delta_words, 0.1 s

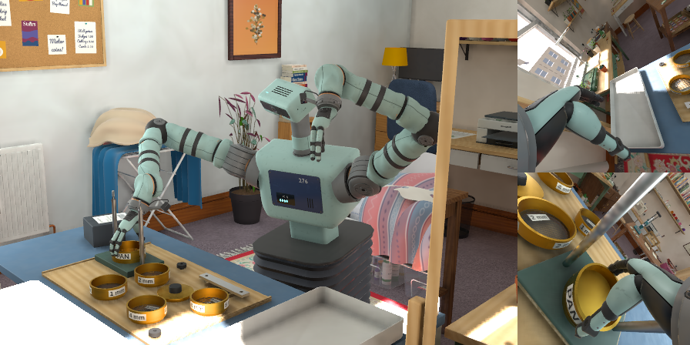R -391 678 1788, -2 100 2, -61 1 -79, 81, tips 13 -15 101, 18 94 101, 3 93 104. L 153 324 1536, 1 100 0, 28 0 96, 81, tips 13 10 103, 18 -89 104, 3 -90 105. Base. Camera 1557, 0 24 97, 100 -1 0

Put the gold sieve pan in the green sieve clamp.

R left 1 up 1 tipaway 0t500498499i500501499m500501499 L right 0
